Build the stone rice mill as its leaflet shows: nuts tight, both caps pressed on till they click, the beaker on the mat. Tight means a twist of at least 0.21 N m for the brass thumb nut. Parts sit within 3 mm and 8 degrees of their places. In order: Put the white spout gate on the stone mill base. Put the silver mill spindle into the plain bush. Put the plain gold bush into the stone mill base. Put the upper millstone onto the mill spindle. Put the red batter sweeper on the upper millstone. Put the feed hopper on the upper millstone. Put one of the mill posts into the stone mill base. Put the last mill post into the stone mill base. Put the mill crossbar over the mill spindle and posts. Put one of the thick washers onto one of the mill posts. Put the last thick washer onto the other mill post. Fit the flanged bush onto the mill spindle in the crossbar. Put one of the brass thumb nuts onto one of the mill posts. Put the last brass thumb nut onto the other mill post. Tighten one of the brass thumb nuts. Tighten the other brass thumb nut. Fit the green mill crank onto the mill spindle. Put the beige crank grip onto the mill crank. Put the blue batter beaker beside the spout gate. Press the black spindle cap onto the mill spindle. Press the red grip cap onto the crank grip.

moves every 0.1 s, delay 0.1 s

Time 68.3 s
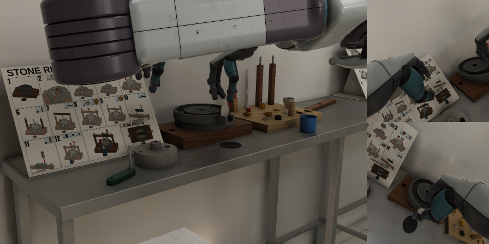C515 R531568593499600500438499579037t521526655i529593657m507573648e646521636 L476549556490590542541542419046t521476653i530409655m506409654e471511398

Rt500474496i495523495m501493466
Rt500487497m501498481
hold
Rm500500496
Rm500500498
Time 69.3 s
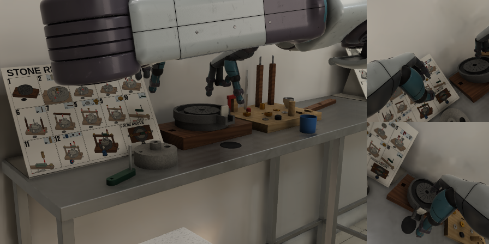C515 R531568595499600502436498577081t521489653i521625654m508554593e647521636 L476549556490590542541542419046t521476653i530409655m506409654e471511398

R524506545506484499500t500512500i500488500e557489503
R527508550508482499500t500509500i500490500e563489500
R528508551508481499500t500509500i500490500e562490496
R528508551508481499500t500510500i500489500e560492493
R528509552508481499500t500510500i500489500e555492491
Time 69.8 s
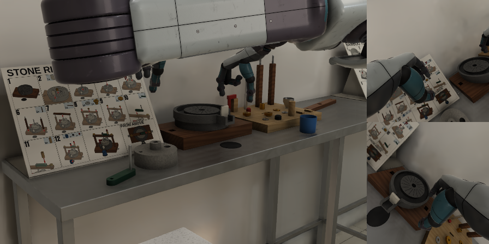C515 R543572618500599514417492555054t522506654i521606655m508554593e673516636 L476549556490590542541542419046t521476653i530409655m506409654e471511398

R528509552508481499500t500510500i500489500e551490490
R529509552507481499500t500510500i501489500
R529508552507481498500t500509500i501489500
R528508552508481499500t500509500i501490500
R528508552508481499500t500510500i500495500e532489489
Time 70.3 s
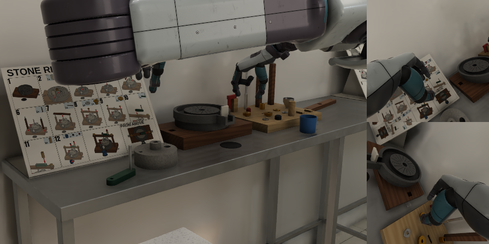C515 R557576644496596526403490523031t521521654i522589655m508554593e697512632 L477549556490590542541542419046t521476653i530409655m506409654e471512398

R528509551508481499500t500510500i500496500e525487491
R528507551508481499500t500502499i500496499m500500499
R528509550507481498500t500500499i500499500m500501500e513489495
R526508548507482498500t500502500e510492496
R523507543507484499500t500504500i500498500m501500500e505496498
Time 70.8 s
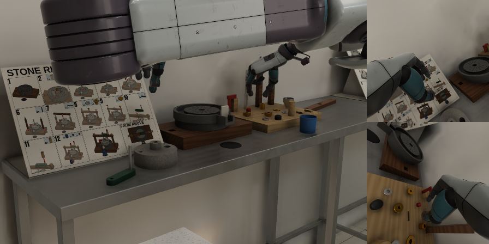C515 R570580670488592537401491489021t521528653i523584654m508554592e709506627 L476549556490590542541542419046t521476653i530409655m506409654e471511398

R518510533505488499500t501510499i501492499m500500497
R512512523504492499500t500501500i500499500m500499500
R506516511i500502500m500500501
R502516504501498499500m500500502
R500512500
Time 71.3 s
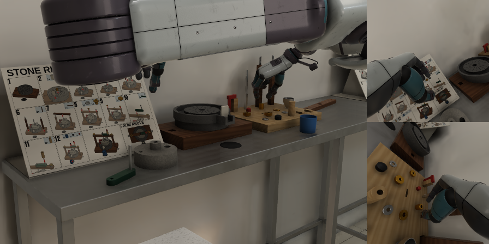C515 R576586683483590540404493473015t522533653i523583654m509554593e710507627 L476549556490590542541542419046t521476653i530409655m506409654e471512398

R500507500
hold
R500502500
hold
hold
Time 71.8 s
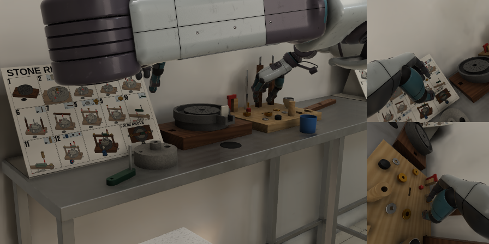C515 R576589683483590541404494473017t521532653i523584654m509554593e709508627 L476549556490590542541542419046t521476653i530409655m506409654e471512398

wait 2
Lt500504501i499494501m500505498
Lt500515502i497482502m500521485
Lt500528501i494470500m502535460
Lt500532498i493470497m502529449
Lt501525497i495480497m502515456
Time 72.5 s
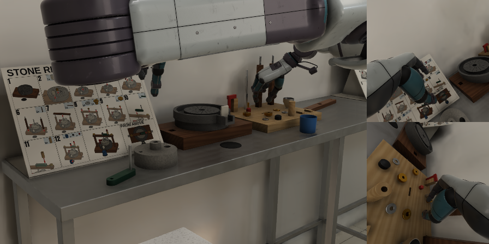C515 R576589683483590541404494473017t521532653i523584654m509554593e709509627 L476549556490590542541542419063t521495655i526385656m507438628e471512398

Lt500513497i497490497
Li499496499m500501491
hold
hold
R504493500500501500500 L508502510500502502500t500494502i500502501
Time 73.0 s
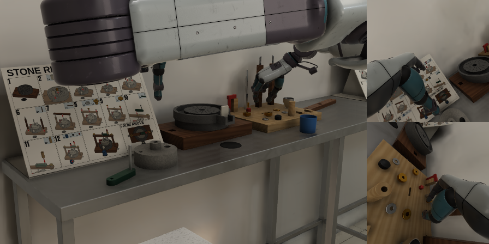C515 R576589683483590541404494473017t521532653i523584654m509554593e709509627 L476549556490590542541542419085t521513652i522370653m508446594e471512398

R510485499500502500500 L517505521499505504500t500490502i500505502
R523479498500505500500 L528508534498509507500t501487501i500508502
R536478497500507500500 L533509541498511509500t501488500i500510501e486530550
R546475497500509500500 L538509546498512510500t501491499i500510500e486531557
R550473496500509501500 L539509546498512510500t500491500i500508499e489529560
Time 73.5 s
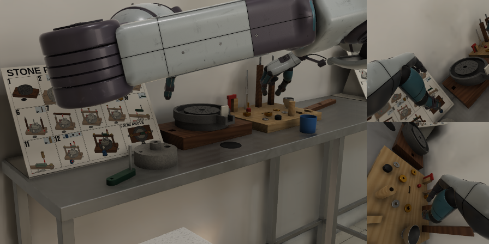C515 R587580682486590542402494480017t521532653i523584654m509554593e718505623 L487552570486590542526544414065t522499653i522382656m508446594e466521412

R549474495499509500500 L539511546498512510500t500490500i500508499e492528561
R546475496499509500500 L538510547498512510500t500489500i500509500e495525562
R538479497499508500500 L538510547498512510500t500489500i500510500e498521562
R531483498500506500500 L539511547498513510500t500490500i500511500e501518562
R521488498500504500500 L538510547499513510500t500491500i500511500e504514561
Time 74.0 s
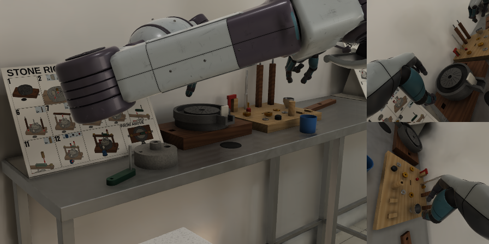C515 R609568681491590543400493495017t521531653i523584654m509554593e737501610 L506557593479588542500543409043t522484653i522396655m508446594e462534443

R515493499500503500500 L538511547499512509500t500491500i500511500e506511560
R507496500 L538510547498512509500t499492500i500511500
L538510546498513510500t500491500i501511500
R500500500 L538510546498513510500t500492500i501510500
L538510546499512510500t501493499i501509499m500500498e514499556
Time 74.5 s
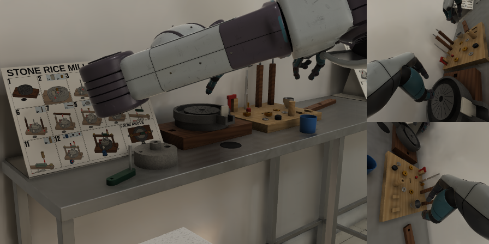C515 R614565680493590544400493498017t521531653i523584654m509554593e742501605 L525562617473586544473537411021t521471653i522412655m508446593e466539473

L539510546499512509500t500502500i500501500m500499500e516495556
L539510546498513509500t500501500i500501500e518493555
L538510546498513509500t500498500i500503500m500500501e520492554
L537510546499513510500t501483496i502517496m500500497e522489553
L538510546499512510500t500498500i500501500m501500500e525487552
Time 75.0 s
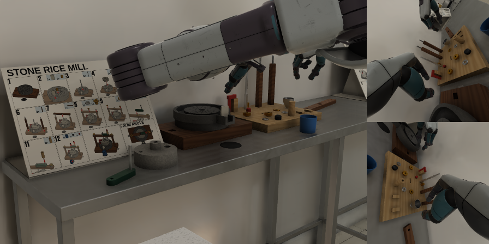C515 R614565680493590544400493498017t521531653i523584654m509554593e742501605 L544567640468582547449527418015t522467653i523419654m508446593e474537502

L538510546498512509500
L538509546498513509500m500500502
L536510545498513509500
L534509543499511508500e532483543
L529509538499509507500e530484537
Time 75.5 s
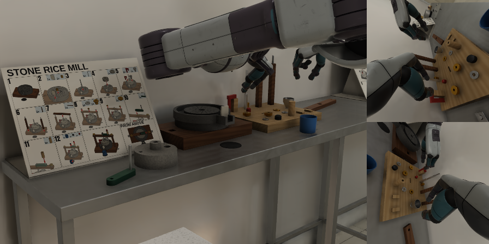C515 R614565680493590544400493498017t521531653i523584654m509554593e742501605 L563572663465578551429514431014t521466653i523419655m508446593e489530528

L517511531500507505500
L504514524500505503500
L494514517
L491512512
L493508507
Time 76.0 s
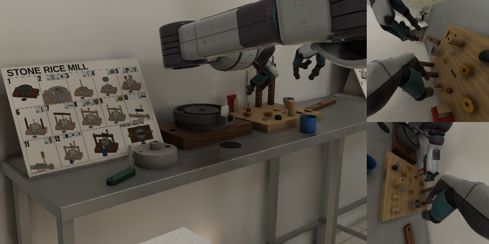C515 R614565680493590544400493498017t521531653i523584654m509554593e742501605 L568578677464576554423508437014t521466653i523418655m508446593e500526541

L496505504
hold
R500500500 L499501501
hold
hold
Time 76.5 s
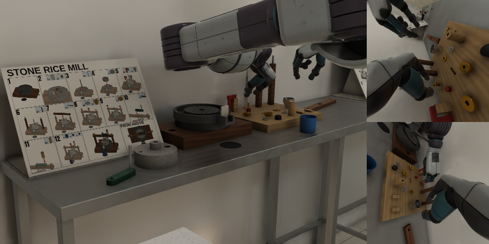C515 R614565680493590544400493498017t521531653i523584654m509554593e742501605 L567580679464576554423508437014t521466653i523418655m508446593e500527541

hold
L497503502
L494505505500501499500
L493505506
L494504506
L496503504
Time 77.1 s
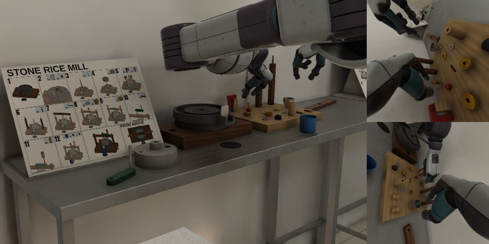C515 R614565680493590544400493498017t521531653i523584654m509554593e742501605 L564581680466577554422509438014t521466653i523418655m508446593e501527541

L498502503
L499501502
L499501501
hold
hold
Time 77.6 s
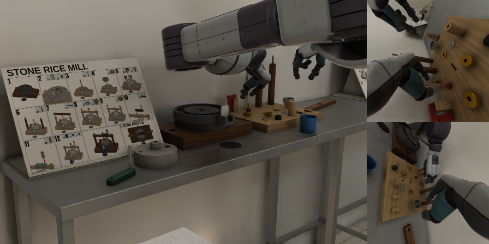C515 R614565680493590544400493498017t521531653i523584654m509554593e742501605 L563582682466577554422509438014t521466653i523418655m508446593e501527541

hold
L497503504500501500500t500496500i500502500
L494506507500502499500t500495500i500504500
L494506506t500495500
L497503502500501500500t500496500i501504500
L500500500t500496500i501504500
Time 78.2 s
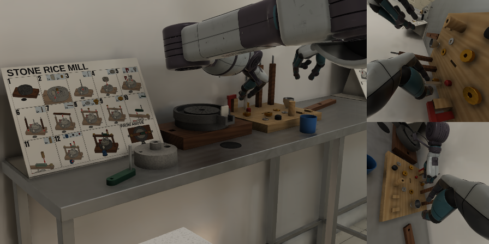C515 R614565680493590544400493498017t521531653i523584654m509554593e742501605 L562584683467577555421510439008t522462653i523421655m508446593e502527542

Lt500496500
L501499500t500496500i500504500
Lt500496500i500504500
Lt499496500i500504500
Lt499500500i500501500
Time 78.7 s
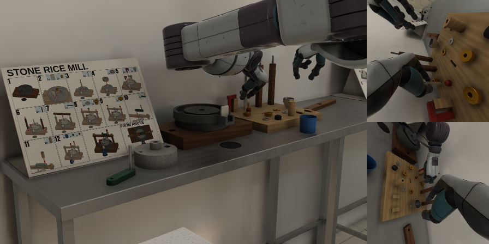C515 R614565680493590544400493498017t521531653i523584654m509554593e742501605 L562584683467577555421509439001t522457653i524426655m508446593e502527542

Lt500493497i501507497m500500498
Lt502485494i503515494m500501496
Lt503479492i504519492
Li503518493m500500496
Lt502481494m500500496
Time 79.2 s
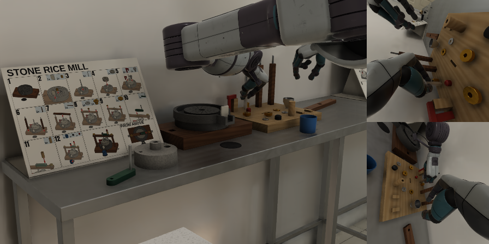C515 R614565680493590544400493498017t521531653i523584654m509554593e742501605 L562584684467577555421510439000t522455652i525429654m508446590e502527542

L500494500m500500496e498493500
L500483500m500500496e497486501
L500468500m500500496e495478502
L500455500e494472502
L498450497m500500496e492470500
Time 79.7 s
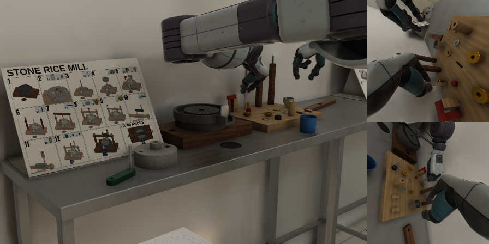C515 R614565680493590544400493498017t521531653i523584654m509554593e742501605 L562576684467577555421510440000t521455653i524429654m508446583e501522542

L495449493e489470496
L486460484e481476487
L477475472t503481493m500499498e472485476
L468488461e465491466
L464493455
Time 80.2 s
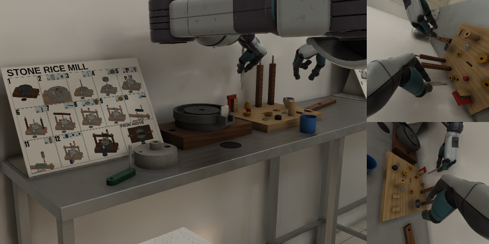C515 R615566680493590543400493498017t521531653i523584654m509554593e742501605 L557557678467576555421509439000t521455653i524429654m509446580e493510537

L463496453
L463498453499499500500
L464499454e467496451
L463499454e469494449
L463499453e471494447
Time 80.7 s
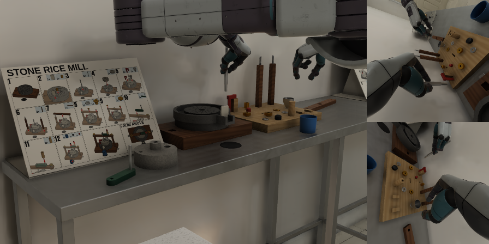C515 R614565680493590544400493498017t521531653i523584654m509554593e742501605 L538555653466576555421509439000t521455653i524429654m509445579e475509515

L463498452e474495446
L463498453e477493446
L463498453e480493445
L463499453e482492443
L463499453e485492443
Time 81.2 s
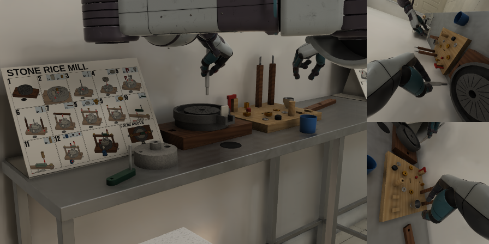C515 R614565680493590544400493498017t521531653i523584654m509554593e742501605 L519554629466576555421509439000t521455653i524429654m509445579e462506488

L463498453e488491443
L463498453499499499500e491491442
L463498453e494491442
L463499453e497492443
L465499456e499494444
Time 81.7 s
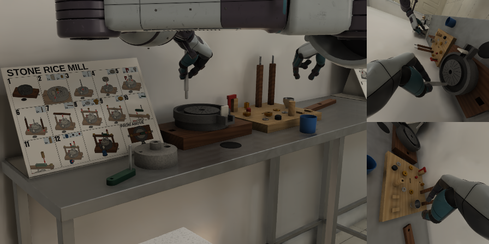C515 R614565680493590544400493498017t521531653i523584654m509554593e742501605 L501552606466577555422510438000t521455653i524429654m509445579e457502460

L468498461e502497453
L476499469e503499463
L483499479e502498473
L490501488e501498484
L495500495
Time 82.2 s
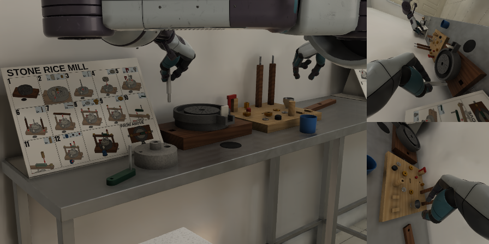C515 R614565680493590544400493498017t521531653i523584654m509554593e742501605 L489552590466577555422510438000t521455653i524429654m509445579e458500438

hold
L500500500
hold
Lt504481493i503517494m500499500
hold
R494502501
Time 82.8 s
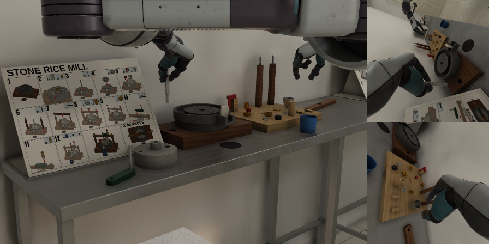C515 R614565680493590544400493498017t521531653i523584654m509554593e742501605 L488552589466577554422509438000t521455653i524429654m509445579e458500436

R483506502
R467511503
R454515504e465500529
R446517505500501500500
R443518505500501500500
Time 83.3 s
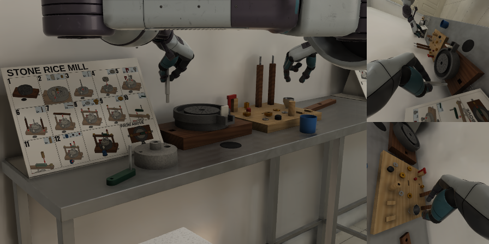C515 R603569681493590543400493498017t521531653i523584654m509554593e734502612 L488552589466577554422509438000t522454652i525428654m509444579e458500436

R443520504
R443518505
R445517507501501500500e451505525
R448516509
R456514510
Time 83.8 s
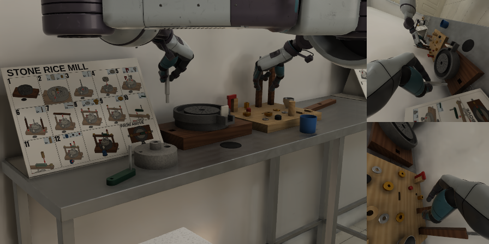C515 R575578684494590543400494500017t521531653i523584654m509554593e710505627 L488552589466577554422509438000t522454652i525428654m509444579e458500436

R468514509 L500499500501500500500
R482515507
R493516504 L501499499
R500514501
R501510500
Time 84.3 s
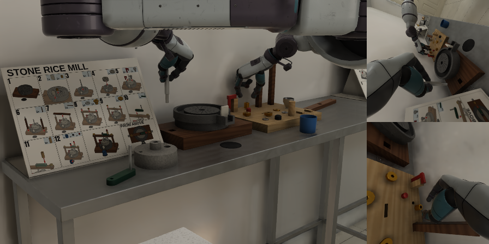C515 R561586688495590543400494500017t521531653i523584654m509554593e695508633 L488552589466577555422510438000t522454652i525428654m509444579e458500436

R500504500 L500500500
hold
R500501500
hold
hold
hold
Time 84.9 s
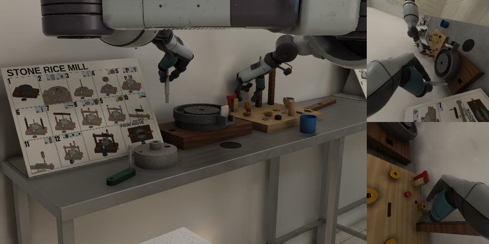C515 R561589688494590544400494500017t521531653i523584654m509554593e695510633 L488552589466577555422510438000t522454652i525428654m509444579e458500436

R500505500t500504500i500498500
R501510500t500506500i500497500
R501512500
R500508500t500505500i500497500
Rt500504500i500497500
R500501500t499504500i500497500 Lt505482494i503518493
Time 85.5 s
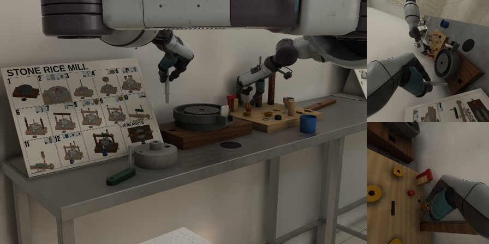C515 R561593688494590543400494500010t522537653i523581654m509554593e694511632 L488552589466577555422510438000t522454652i525428654m509444579e458500436

Rt500504500i501496500
Rt500504500
Rt500502499
Rt501510497i501491497m500500497
Rt502517494i502483494m500499496
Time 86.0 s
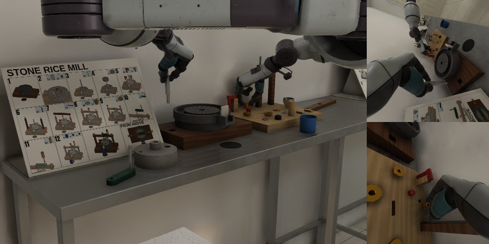C515 R561593688494590544400494500005t521541654i524578655m509554593e694512632 L488552589466577555422510438000t523454653i525428654m509444579e458500436

Rt502520493i503481493
Ri503482494m500500496
Rm500500496
Rm500500496
R500493499t503519494m500500496
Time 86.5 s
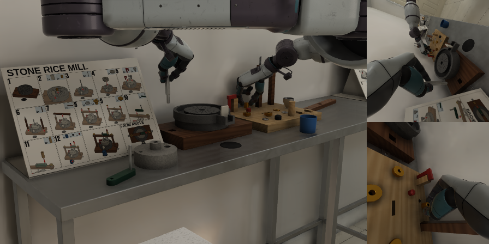C515 R561593688494590544400494500002t521543653i524576654m509554587e694512632 L488552589466577555422510438000t523454653i525428654m509444579e458500436

R500482499 Lt502482493
R499468499m500500496e504484500
R499457498500499500500
R495455491499498500500m500500497
R488463480499498500500
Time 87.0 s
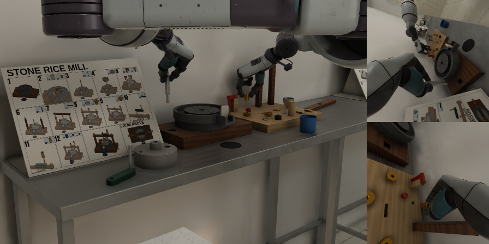C515 R561582687494590544400493499002t521543653i524576654m509554582e696507632 L488552589466576555422510438000t523454652i525428654m509444579e458500436

R480476469500497500500m500501498
R473489459500495499500e488495504
R470496454500494499500e484498505
R468499452500494500500e480499506
R469500451500494500500
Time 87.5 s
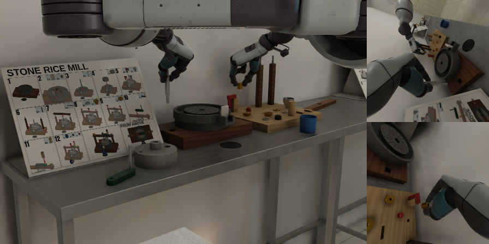C515 R551571671491590543400494493002t521543653i524576654m509555579e693503634 L488552589466577555422510438000t523454652i525428654m509444579e458500436

R469499452500494500500
R469499452499494500500
R469500452499494500500e473503505
R469500451500494500500e472502505
R469499451500494501500e469503504
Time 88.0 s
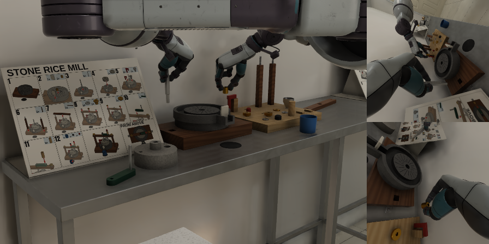C515 R536571647487590542402494483002t521543653i524576654m509555579e681505636 L488552589466577555422510438000t523454652i525428654m509444579e458500436

R470501451500494500500e468504504
R470498454500494500500e467503503
R472500456500494500500t505519494m500501500e467505502
R476499463500495501500e472503501
R481502470499496501500
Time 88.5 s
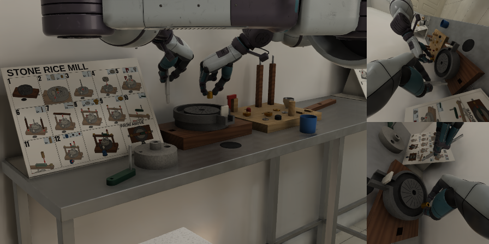C515 R521570623483590541404494473003t521543653i524576654m509555579e665507638 L488552589466577555422510438000t523454652i525428654m509444579e458500436

R487503478
R492507486500498500500
R497511494
R499512499
R500509500
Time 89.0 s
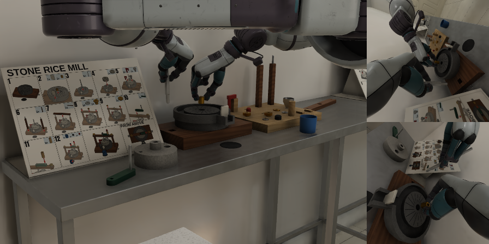C515 R515573613481590540405494469003t522543653i524576654m509556579e657509638 L488552589466577555422510438000t523454652i525428654m509444579e458500436

R500504500
R500503500
hold
R500502500
Rt502519493
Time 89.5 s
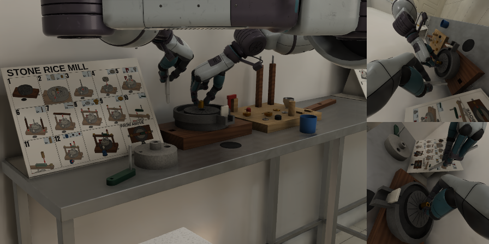C515 R515576613481590540405493469003t522543653i524576654m509556579e657511638 L488552589466577555422510438000t523454652i525428654m509444579e458500436

hold
hold
hold
R502501500501500501500
R504503501501500502500
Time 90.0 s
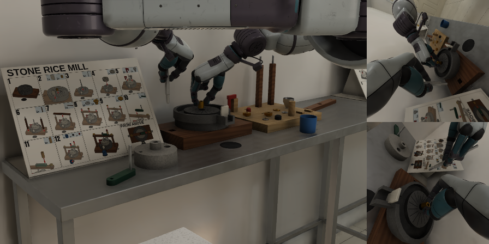C515 R514576613481590540405493469003t522543653i524576654m509556579e657511638 L488552589466577555422510438000t523454652i525428654m509444579e458500436

R503504501501500502500
hold
R500502500
R500503500
R501503500
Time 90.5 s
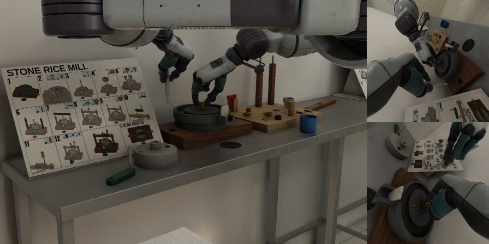C515 R515577614479589541405492468003t522543653i524576654m509556579e659513638 L488552589466577555422510438000t523454652i525428654m509444579e458500436

R501503500
R501504500
R500506500
R500505500
R500500500
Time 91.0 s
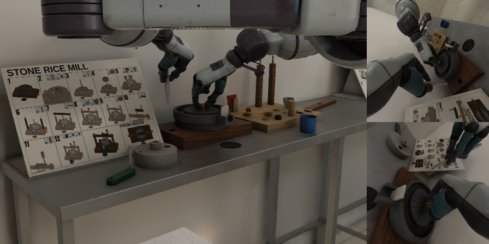C515 R515579614479589541405492468003t521543652i524577654m509556579e659514637 L488552589466577555422510438000t523454652i525428654m509444579e458500436

hold
hold
hold
hold
hold
R500499500t503515495i502485495
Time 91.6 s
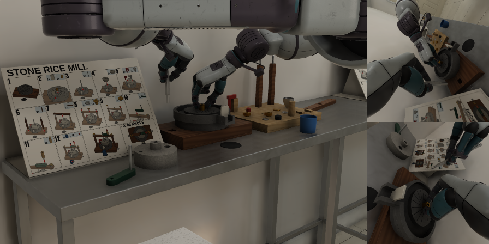C515 R515579613479589541405492468003t521543652i524577654m509556579e659514637 L488552589466577555422510438000t523454652i525428654m509444579e458500436

Rt501506499i501494499
Rt500499500i500501500
R500499500
Ri500501500
Rt500500499
